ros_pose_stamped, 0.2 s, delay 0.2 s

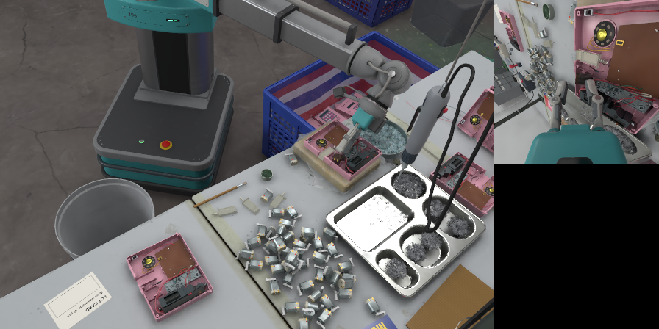R 587 638 798, 52 -43 -74, -62 42 -67, 27. Camera 1331 491 1570, -64 -7 -76, -16 99 5
pose: {position: {x: 0.5871, y: 0.6378, z: 0.7985}, orientation: {x: -0.427, y: 0.829, z: -0.331, w: 0.141}}
gripper: {position: 0.0274}

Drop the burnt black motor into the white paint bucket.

pose: {position: {x: 0.5877, y: 0.6373, z: 0.7989}, orientation: {x: -0.697, y: 0.617, z: -0.365, w: 0.012}}
gripper: {position: 0.0269}
